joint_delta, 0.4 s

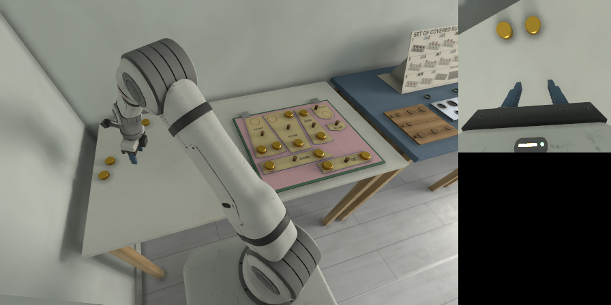R joints -30 43 93 14 35 -51, 580 340 68, 7 20 -98, 94 -33 0, 54. Torso joints 493. Base. Camera -4 129 718, 60 -17 -78, -28 -96 0

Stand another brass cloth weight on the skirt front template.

R411574348441593600500 B500500500
